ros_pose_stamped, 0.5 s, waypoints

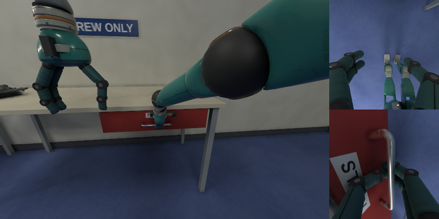R 754 -34 688, 60 1 -80, -80 1 -60, 0, tips 0 2 141, 12 4 146, -12 4 146. L 461 167 905, 1 0 -100, -1 -100 0, 84, tips 0 51 145, 12 -50 147, -12 -50 147. Base. Head -6 20. Camera 190 -10 984, 94 -9 -34, -10 -99 0
right_pose: {position: {x: 0.7536, y: -0.0338, z: 0.6876}, orientation: {x: -0.667, y: 0.674, z: -0.219, w: 0.231}}
right_gripper: {position: 0.0000}
right_thumb: {thumb_x: 0.0000, thumb_y: 0.0021, thumb_z: 0.1406}
right_index: {index_x: 0.0115, index_y: 0.0035, index_z: 0.1459}
right_middle: {middle_x: -0.0115, middle_y: 0.0036, middle_z: 0.1461}
left_pose: {position: {x: 0.4614, y: 0.1670, z: 0.9046}, orientation: {x: -1.000, y: 0.003, z: -0.004, w: 0.001}}
left_gripper: {position: 0.0836}
left_thumb: {thumb_x: 0.0000, thumb_y: 0.0508, thumb_z: 0.1455}
left_index: {index_x: 0.0115, index_y: -0.0501, index_z: 0.1470}
left_middle: {middle_x: -0.0115, middle_y: -0.0498, middle_z: 0.1469}
base: {forward: 0.0000, left: 0.0000, turn_left: 0.000}
head: {pan: -0.101, tilt: 0.351}

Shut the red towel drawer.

right_pose: {position: {x: 0.7438, y: -0.0351, z: 0.6917}, orientation: {x: -0.671, y: 0.676, z: -0.210, w: 0.220}}
right_gripper: {position: 0.0286}
right_thumb: {thumb_x: 0.0000, thumb_y: -0.0259, thumb_z: 0.1459}
right_index: {index_x: 0.0115, index_y: 0.0202, index_z: 0.1466}
right_middle: {middle_x: -0.0115, middle_y: 0.0217, middle_z: 0.1467}
left_pose: {position: {x: 0.4634, y: 0.1673, z: 0.9035}, orientation: {x: -1.000, y: 0.003, z: -0.003, w: 0.001}}
left_gripper: {position: 0.0842}
left_thumb: {thumb_x: 0.0000, thumb_y: 0.0508, thumb_z: 0.1454}
left_index: {index_x: 0.0115, index_y: -0.0504, index_z: 0.1470}
left_middle: {middle_x: -0.0115, middle_y: -0.0503, middle_z: 0.1468}
base: {forward: 0.0004, left: 0.0000, turn_left: 0.001}
head: {pan: -0.102, tilt: 0.352}
